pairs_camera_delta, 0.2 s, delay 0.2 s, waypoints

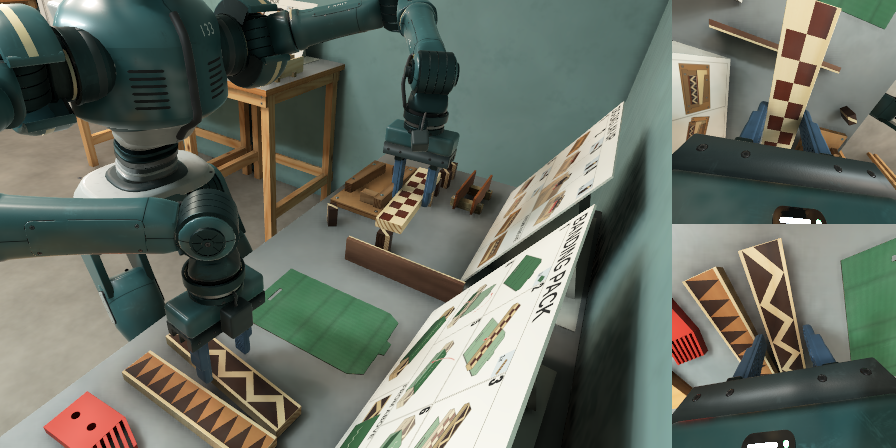R -147 175 576, -6 84 54, 62 -39 68, 52. L 133 -52 768, -6 84 54, -89 -30 36, 43. Base. Camera 500, 6 -84 -54

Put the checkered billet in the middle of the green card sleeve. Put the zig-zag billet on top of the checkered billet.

R: position x=-1 y=+15 z=+10 rotation rx=+0.0 ry=+0.3 rz=+0.1 | L: position x=+0 y=+0 z=+0 grip=-8 | base forward=+0 left=+0 turn_left=+0.0
